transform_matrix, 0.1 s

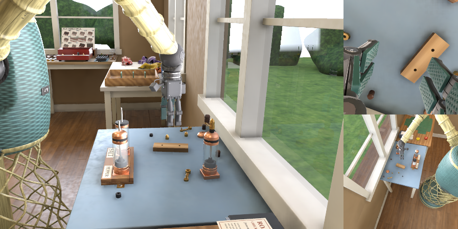R 670 -32 957, -1 -1 -100, -33 94 0, 70. Base. Camera 711 -1111 1310, -3 95 -30, 100 4 1
matrix: -0.945 -0.328 -0.009 0.670 -0.328 0.945 -0.005 -0.032 0.010 -0.002 -1.000 0.957; gripper: 0.070
base: 0.000 0.000 0.000

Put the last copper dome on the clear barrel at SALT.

matrix: -0.945 -0.327 -0.001 0.703 -0.327 0.945 -0.001 0.011 0.001 0.000 -1.000 0.939
